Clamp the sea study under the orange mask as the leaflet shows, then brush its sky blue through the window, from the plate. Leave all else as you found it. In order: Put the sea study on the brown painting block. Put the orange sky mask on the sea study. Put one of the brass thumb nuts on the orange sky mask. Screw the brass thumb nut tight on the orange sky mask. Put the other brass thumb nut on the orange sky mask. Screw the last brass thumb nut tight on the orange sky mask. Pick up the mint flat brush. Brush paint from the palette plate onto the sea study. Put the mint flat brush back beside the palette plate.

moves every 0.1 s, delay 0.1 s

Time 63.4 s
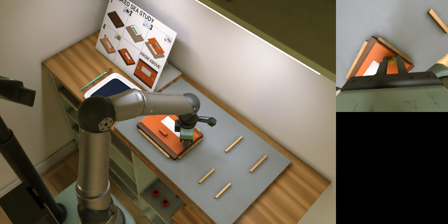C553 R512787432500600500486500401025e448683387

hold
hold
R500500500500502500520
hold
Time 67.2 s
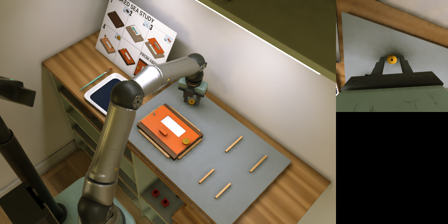C553 R519792486500600500592500460028e463705421

R500500500500500500490
R500500500500500500490
R500500500500500500490
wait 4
R500489500
R499478499500497500500
R493473496500484500500
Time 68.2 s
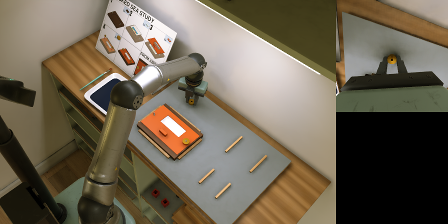C553 R519788486500600500592500460025e462703419

R486475493500469500500
R479482490500457500500
R476491488500450500500
R475496487500447500500
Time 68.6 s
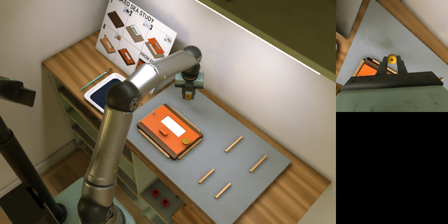C553 R514780483500600500600500501025e461698413

R475497487500446500500
R474498488499446500500
R474498488499446500500
R475498487500446500500
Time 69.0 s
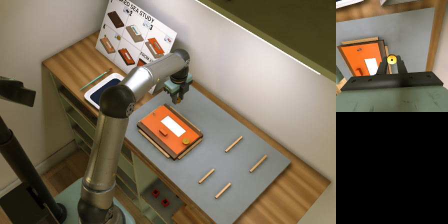C553 R503778477500600500568500574025e458692404

R475497487501447500500e490489482
R475497488500446500500
R474498488500446500500
R476499488500447500500
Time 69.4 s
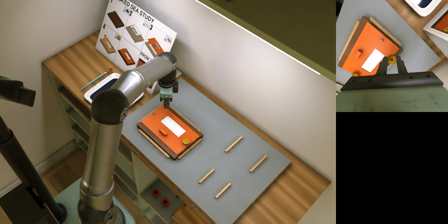C553 R491777472500600500492500600025e454687395

R476499488500450500500
R481504491499461500500
R488508494499474501500
R494509497500487501500
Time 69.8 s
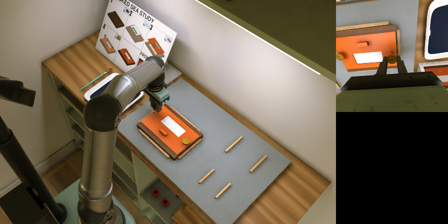C553 R482778466501600500428500570025e451684389

R498506499
hold
R501501500500500500500
R500500500
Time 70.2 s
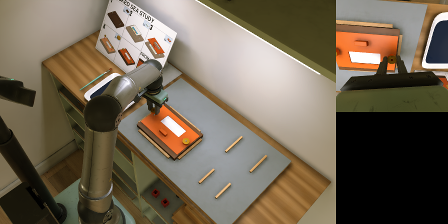C553 R480781466500600500420500561025e451684389

hold
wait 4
R500502500
R500504500
R500504500
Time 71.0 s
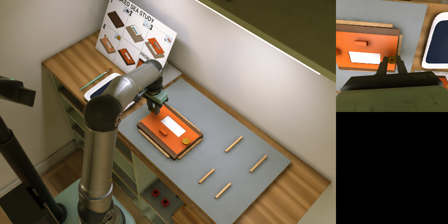C553 R480781466500600500420500561025e452684389

R500504500
R500505500
R500505500
R500505500
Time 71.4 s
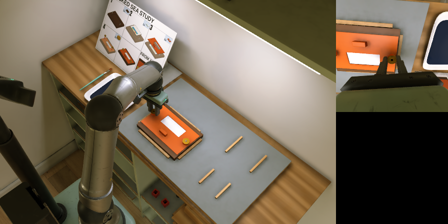C553 R480783466500600500420500561025e452685390

R500505500
R500505500
R500503500
hold
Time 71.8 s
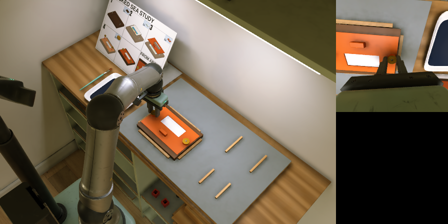C553 R480785466500600500420500561025e453685390

hold
R499502500500523500500
R499502500500546500500
R499502500500555500500
R499502501500556500500
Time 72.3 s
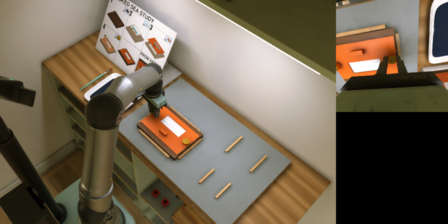C553 R480785466500600500445500583025e452685391

R499502501500555500500
R499502501500555500500
R499502501500556500500
R499502501500555500500
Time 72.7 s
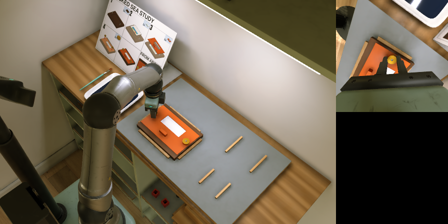C553 R480785466500600500535500594025e449685392

R499502501500555500500e492500505
R499502501500556500500
R499502501500556500500
R500502501500555500500
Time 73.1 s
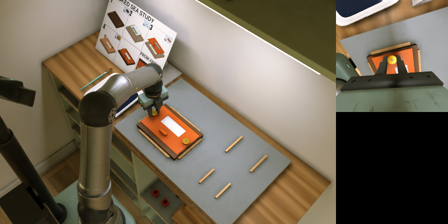C553 R480785466500600500593500537025e446685393

R500502502500555500500
R500502502500556500500
R500502502500556500500
R500502501500555500500
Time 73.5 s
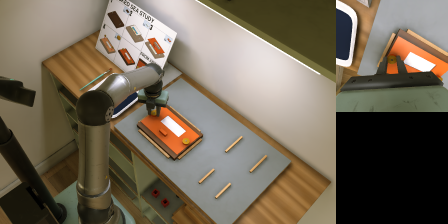C553 R480785466500600500594500465025e445685394

R500502501500555500500
R500502501500556500500
R500502501500556500500
R500502501500556500500
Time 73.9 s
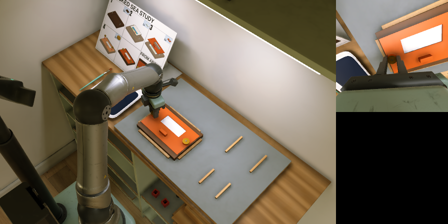C553 R480785466500600500538500407025e443685395

R500502501500555500500
R501502501500556500500
R501502501500556500500e490502506
R500502501500555500500
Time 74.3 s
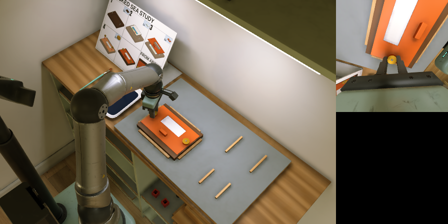C553 R480785466500600500456500410025e441685396

R500502500500555500500
R500502500500556500500
R500502500499556500500
R500502500499552500500
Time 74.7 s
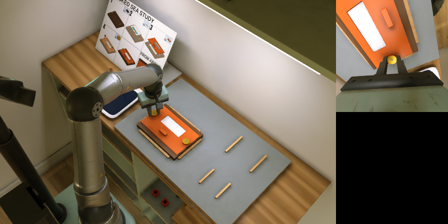C553 R480785466500600500404500472025e437686398

R500502500500533500500
hold
hold
hold
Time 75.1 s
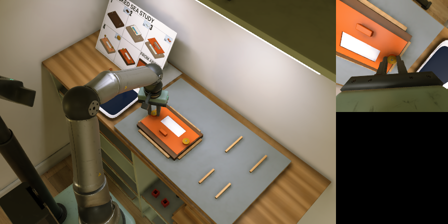C553 R480785466500600500402500521025e435686399

R500500500
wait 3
R500500500500500500510
R500500500500500500509
hold
hold
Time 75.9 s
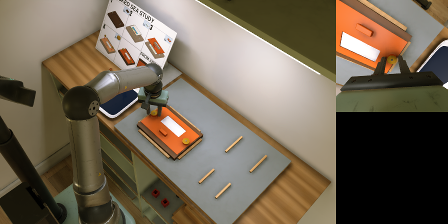C553 R480785466500600500402500521034e435686399

R500500500500492500500
R500501500500470500500
R500502500500452500500
R500501500500445500500
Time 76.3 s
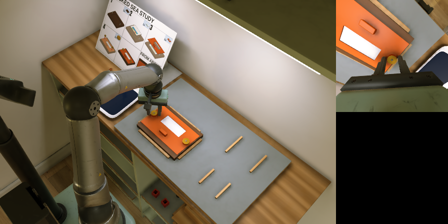C553 R480786466500600500400500491034e437686398

R500500500500444500500
R500500500500445500500
R500500500500445500500
R500500500500444500500
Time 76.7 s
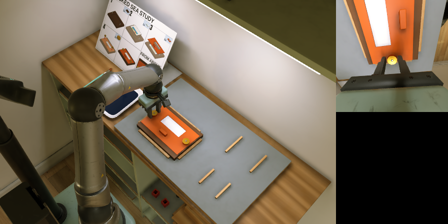C553 R480786466500600500432500426034e439685397

R500500500500444500500
R500500500500445500500
R500500500500445500500
R500500500500444500500
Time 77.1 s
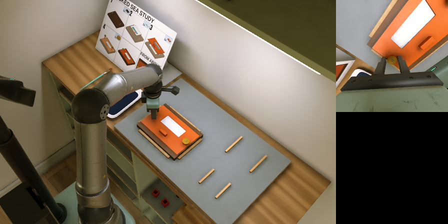C553 R480786466500600500510500401034e442685395

R500500500500444500500
R500500500500445500500
R500500500499445500500
R500500500500444500500
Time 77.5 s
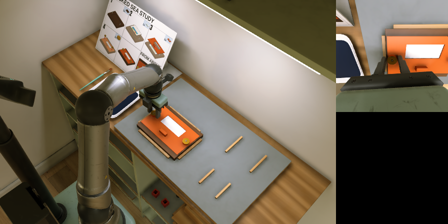C553 R480786466500600500581500442034e445685394

R500500500500444500500
R500500500500445500500
R500500501500445500500e502500500
R500500500500445500500
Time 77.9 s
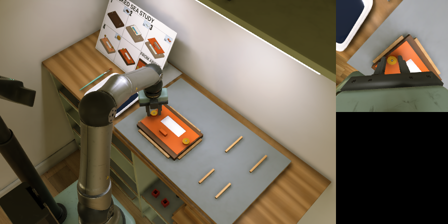C553 R480786466500600500597500523034e447685393

R499500500500444500500
R501500500500444500500
R500500500500445500500
R500500500500445500500
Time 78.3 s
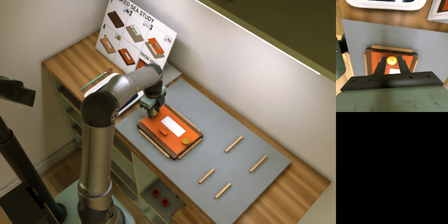C553 R480786466500600500548500588034e449685392

R500500500500444500500
R500500500500444500500
R500500500500453500466
R500501500500475500500
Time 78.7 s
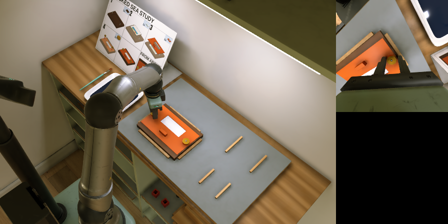C553 R480786466500600500466500594034e451685391

hold
hold
R500501500500509500500
R500501500500531500500
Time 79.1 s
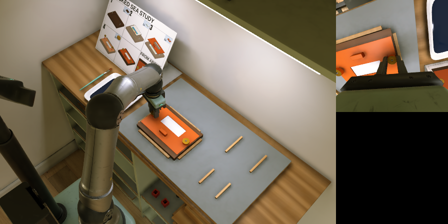C553 R480786466500600500446500584025e452685391

R500501500500549500500
R500501500500555500500
R500501500500556500500
R500501500500556500500
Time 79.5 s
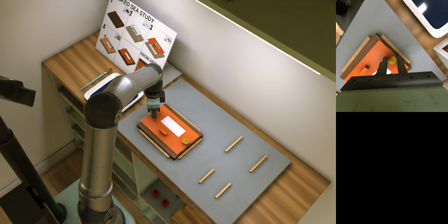C553 R480786466500600500504500600025e451685392

R500501500500556500500
R500501500500556500500e491500504
R500501500500557500500
R500501500500557500500
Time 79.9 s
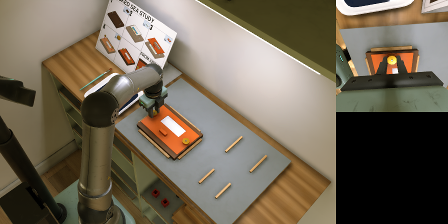C553 R480786466500600500578500563025e448685393

R500501500500556500500
R500501500500555500500
R500501500500555500500
R500501500500556500500
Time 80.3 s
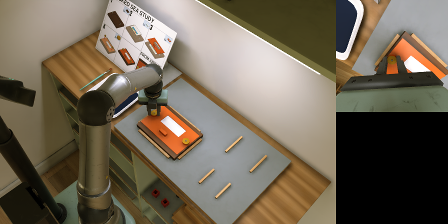C553 R480786466500600500599500483025e446685394

R500501500499556500500
R500501500499556500500
R500501500500556500500
R500501500500556500500
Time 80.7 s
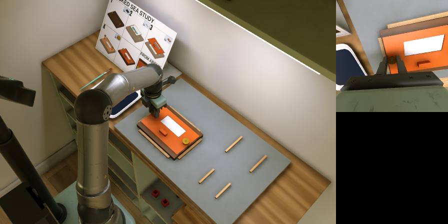C553 R480786466500600500543500410025e443685395

R500501500500556500500
R500501500500556500500
R500501500499556500500
R500501500500556500500
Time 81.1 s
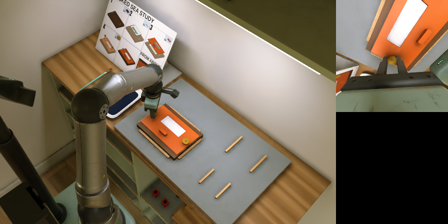C553 R480786466500600500462500408025e441685396

R500501500500556500500e490502505
R500501500500556500500
R500501500500556500500
R500501500500556500500
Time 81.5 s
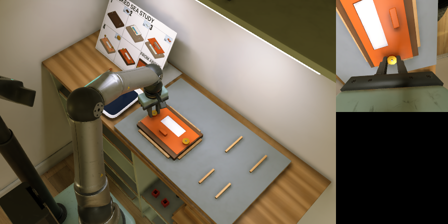C553 R480786466500600500406500467025e437686398

R500501500500548500500
R500501500500526500500
hold
R500501500500501500500
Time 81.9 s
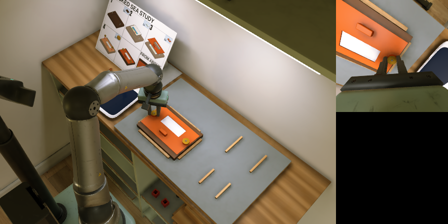C553 R480786466500600500402500520025e435686399

hold
R500501500500500500510
R500501500500500500509
hold
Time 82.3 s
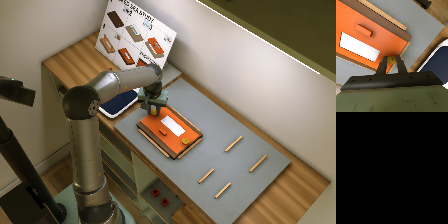C553 R480786466500600500402500522035e435686399

hold
R500499500500491500500
R500499500500469500500
R500500500500451500500
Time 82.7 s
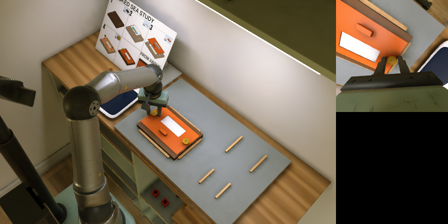C553 R480786466500600500401500516034e435686399

R500500500500445500500
R500500500500445500500
R500500500500445500500
R500500500500445500500
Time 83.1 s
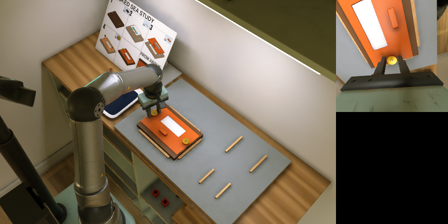C553 R480786466500600500419500442034e439685397

R500500500500444500500
R500500500500444500500
R500500500500445500500
R500500500500445500500
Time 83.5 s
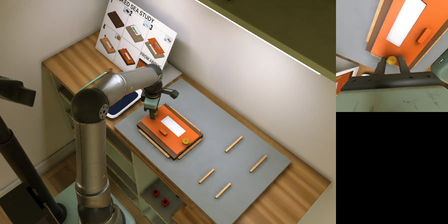C553 R480786466500600500490500401034e442685395

R500500500500444500500
R500500500500444500500
R500500500499445500500
R500500500499445500500
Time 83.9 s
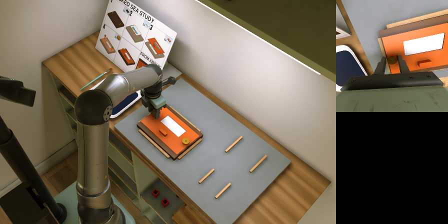C553 R480786466500600500567500426034e444685394

R500500500500444500500
R501500500500444500500e502500499
R500500500500445500500
R499500501500444500500
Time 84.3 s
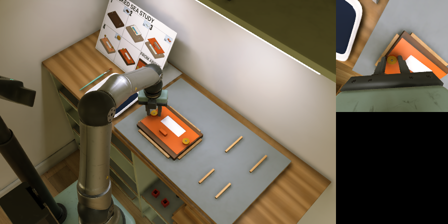C553 R480786466500600500599500512034e447685393

R501500500500444500500
R501500500500445500500
R500500500500445500500
R500500500500444500500
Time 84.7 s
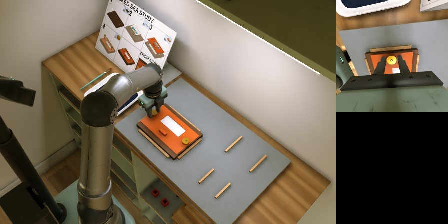C553 R480786466500600500565500576034e449685393

R500500500500444500500
R500500500500445500500
R500500500500445500500
R500500500500453500466
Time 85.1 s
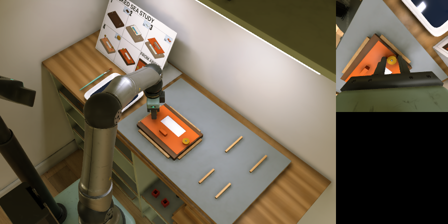C553 R480786466500600500486500599034e451685391

R500500500500475500500
hold
hold
R500500500500509500500
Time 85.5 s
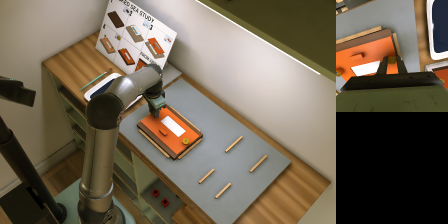C553 R480786466500600500446500584025e452685391

R500501500500530500500
R500501500500548500500
R500501500500555500500
R500501500500557500500
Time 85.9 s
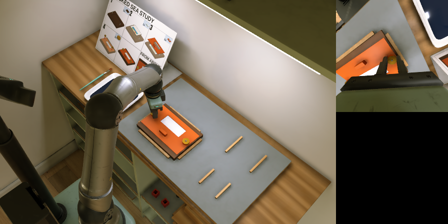C553 R480786466500600500494500600025e451685392

R500500500500556500500
R500501500500556500500e492500504
R500501500500556500500
R500501500500556500500
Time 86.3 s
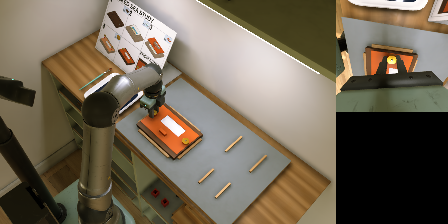C553 R480786466500600500563500578025e449685392

R500501500500556500500
R500500500500556500500
R500501500500556500500
R500501500500555500500
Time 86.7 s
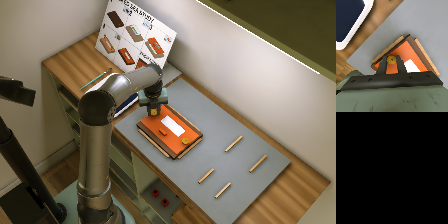C553 R480786466500600500600500494025e446685394

R500501500500556500500
R500501500500556500500
R500501500500556500500
R500500500500556500500
